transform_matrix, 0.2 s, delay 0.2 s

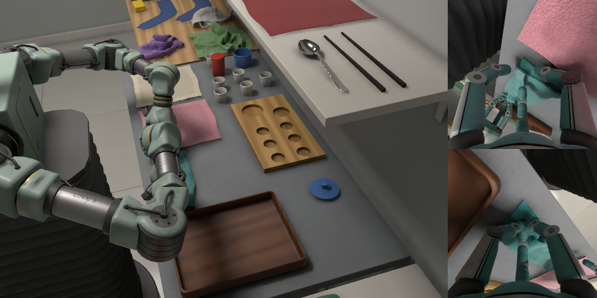R 393 -93 24, -3 9 -100, -26 96 9, 0, tips 0 -4 146, 6 5 146, -7 5 144. L 387 112 33, -28 -42 -87, 48 72 -50, 46, tips 0 31 147, 27 -15 147, -27 -15 147. Base. Camera 374 -932 899, 16 74 -65, 96 -26 -6
right matrix: -0.964 -0.263 -0.026 0.393 -0.264 0.961 0.085 -0.093 0.003 0.089 -0.996 0.024; gripper: 0.000; thumb: 0.000 -0.004 0.146; index: 0.006 0.005 0.146; middle: -0.007 0.005 0.144
left matrix: -0.835 0.476 -0.277 0.387 0.550 0.723 -0.417 0.112 0.002 -0.501 -0.866 0.033; gripper: 0.046; thumb: 0.000 0.031 0.147; index: 0.027 -0.015 0.147; middle: -0.027 -0.015 0.147
base: 0.000 0.000 0.000

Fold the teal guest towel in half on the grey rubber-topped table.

right matrix: -0.934 -0.351 -0.062 0.395 -0.356 0.927 0.118 -0.092 0.017 0.132 -0.991 0.038; gripper: 0.052; thumb: 0.000 -0.033 0.146; index: 0.030 0.017 0.146; middle: -0.028 0.017 0.146
left matrix: -0.754 0.566 -0.332 0.392 0.656 0.653 -0.378 0.109 0.003 -0.503 -0.864 0.041; gripper: 0.050; thumb: 0.000 0.033 0.147; index: 0.029 -0.016 0.147; middle: -0.029 -0.017 0.147
